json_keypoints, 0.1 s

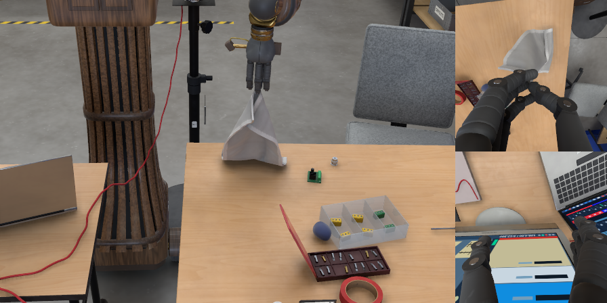R 661 -452 236, 0 0 -100, 0 100 0, 126, tips 0 -75 145, 23 74 147, 0 74 147, -23 74 147. L 429 453 313, -1 0 -100, -98 22 1, 0, tips 0 4 144, 23 1 144, 0 -11 149, -23 2 144. Camera 1901 248 1085, -83 7 -56, 7 100 3
{"right": {"points": [660.7, -452.1, 355.7, 660.6, -525.2, 235.7, 660.6, -379.1, 235.6], "thumb": [0.0, -75.3, 145.1], "index": [23.0, 73.6, 146.7], "middle": [0.0, 73.6, 146.7], "ring": [-23.0, 73.6, 146.7]}, "left": {"points": [429.7, 452.9, 433.3, 419.2, 454.9, 313.3, 438.8, 450.6, 313.2], "thumb": [0.0, 4.2, 143.7], "index": [23.0, 0.8, 144.2], "middle": [0.0, -11.0, 148.7], "ring": [-23.0, 2.3, 144.4]}}

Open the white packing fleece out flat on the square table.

{"right": {"points": [660.6, -452.2, 355.7, 660.5, -525.3, 235.7, 660.5, -379.2, 235.7]}, "left": {"points": [428.9, 449.9, 451.6, 418.5, 452.0, 331.7, 438.0, 447.7, 331.5], "thumb": [0.0, -3.7, 139.8], "index": [23.0, 1.1, 144.1], "middle": [0.0, 0.9, 143.8], "ring": [-23.0, 2.7, 144.2]}}
